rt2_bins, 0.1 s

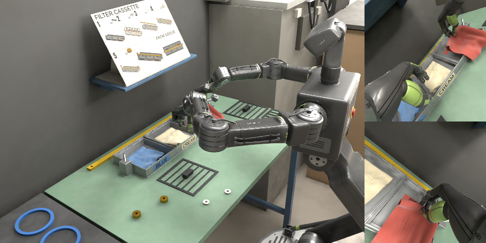R 626 -112 101, 9 -1 -100, 99 -10 9, 0, tips 14 43 122, 24 57 125, 6 57 124, -11 43 56, -22 42 51. L 563 136 131, 12 -7 -99, -86 49 -14, 36, tips 14 -21 125, 24 -72 125, 7 -72 126, -10 -40 66, -22 -39 60. Base. Camera -173 1318 915, 47 -74 -48, -86 -51 -5

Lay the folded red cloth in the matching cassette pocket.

0 134 127 123 128 128 128 255 128 128 128 128 128 128 128 128 128 128 128 128 128 128 128 128 128 128 128 128 128 160 128 128 128 128 128 128 128 128 128 128 128 128 128 128 128 128 128 128
